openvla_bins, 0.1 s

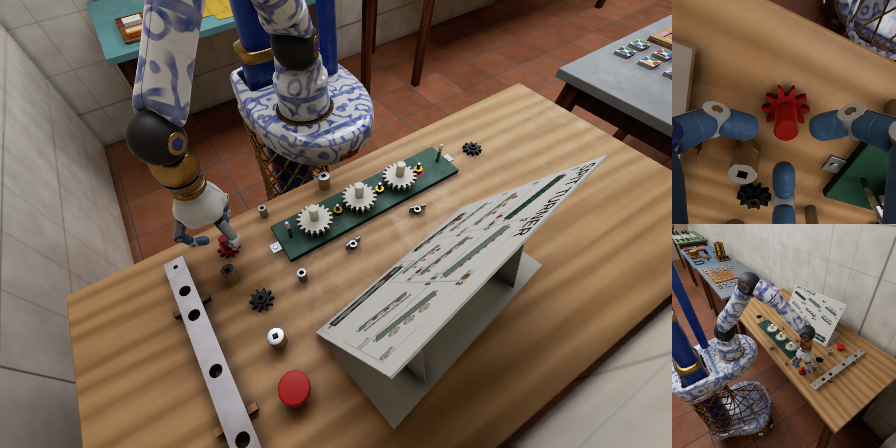R -232 26 640, 5 57 82, 91 -36 19, 41, tips 0 -29 133, 25 14 132, -25 14 133. Base. Camera 1423, -5 -57 -82

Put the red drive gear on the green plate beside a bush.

128 129 130 128 128 128 70 128 130 128 126 127 128 129 128 128 128 128 128
